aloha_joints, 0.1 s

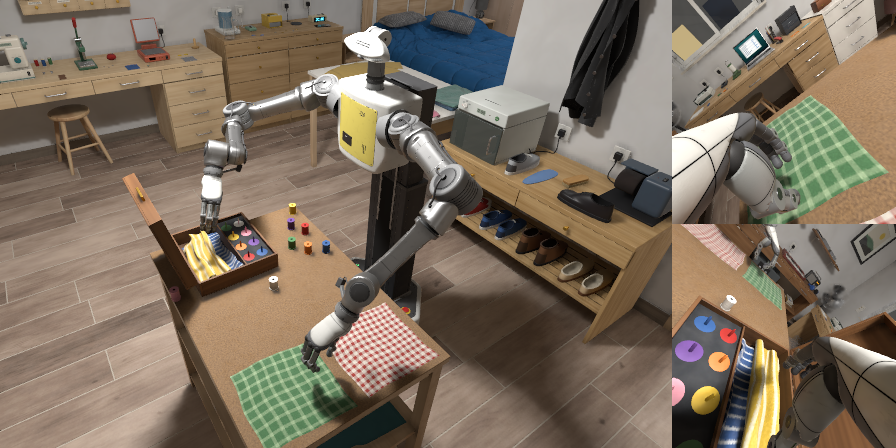R joints 59 46 -63 107 56 -51 5, 682 -67 147, 24 -4 -97, 41 91 7, 104, tips 9 -10 133, 25 112 135, 7 112 135, -11 113 131. L joints 67 85 -107 91 52 -12 58, 642 575 74, 2 0 -100, -100 1 -2, 36, tips 14 -25 134, 25 -77 135, 7 -77 136, -12 -78 131. Torso joints 723. Base. Camera 1041 1199 1054, -46 -66 -59, -83 56 2
[1.170, 1.487, -1.875, 1.593, 0.909, -0.210, 1.014, 0.35, 0.014, -0.025, 0.134, 0.025, -0.077, 0.135, 0.007, -0.077, 0.136, -0.012, -0.078, 0.131, 1.028, 0.811, -1.102, 1.874, 0.970, -0.888, 0.090, 1.00, 0.009, -0.010, 0.133, 0.025, 0.112, 0.135, 0.007, 0.112, 0.135, -0.011, 0.113, 0.131, 0.723, 0.000, 0.000, 0.000]

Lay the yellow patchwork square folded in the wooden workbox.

[1.171, 1.487, -1.876, 1.593, 0.910, -0.209, 1.012, 0.35, 0.014, -0.025, 0.134, 0.025, -0.077, 0.135, 0.007, -0.077, 0.136, -0.012, -0.077, 0.131, 1.073, 0.742, -1.148, 1.749, 1.064, -0.807, -0.124, 1.00, 0.009, -0.010, 0.133, 0.025, 0.112, 0.134, 0.007, 0.113, 0.135, -0.011, 0.113, 0.131, 0.723, 0.000, 0.000, 0.000]
